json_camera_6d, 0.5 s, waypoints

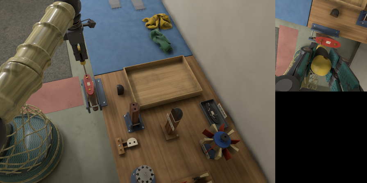R -243 -165 883, -4 54 84, 28 82 -51, 30. Base. Camera 983, 5 -53 -85
{"arm": {"position": [-0.243, -0.165, 0.883], "rotation": [0.960, -0.211, 0.185, 0.277, 0.817, -0.506], "gripper": 0.030}, "base": [0.000, 0.000, 0.000]}

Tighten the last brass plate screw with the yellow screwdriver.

{"arm": {"position": [-0.245, -0.161, 0.891], "rotation": [0.980, 0.188, -0.064, -0.193, 0.823, -0.534], "gripper": 0.000}, "base": [0.000, 0.000, 0.000]}
